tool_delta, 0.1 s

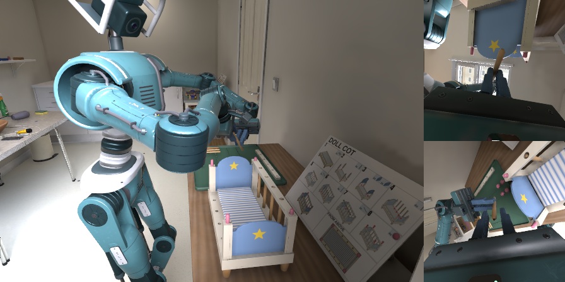R 75 276 799, 35 72 59, -20 68 -71, 25. L 103 322 848, -32 36 -87, 91 -12 -39, 8. Base. Camera 1352, 0 35 94, 100 0 0

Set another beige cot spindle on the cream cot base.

R500499499500500500475 L500500500500500500492
